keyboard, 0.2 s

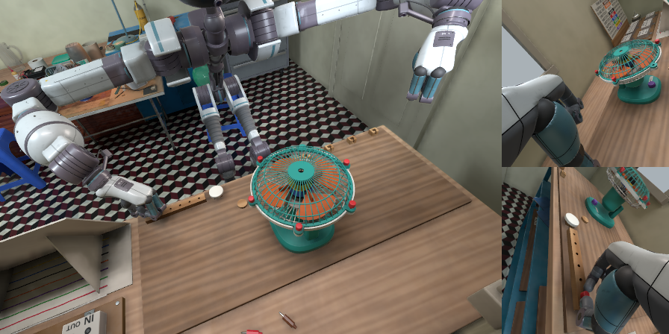R -395 625 402, 0 98 -18, 98 -4 -17, 1, tips 24 41 133, 27 71 135, 9 54 93. L 343 393 513, -7 99 -15, 41 17 90, 44, tips 22 13 152, 30 -52 79, 7 -50 80. Base. Camera 1454, -10 73 67, 99 13 0

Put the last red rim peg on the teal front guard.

R> r1 x1 thumb 1 5 -3 index 1 -4 -3 middle 1 -1 -4 L> x1
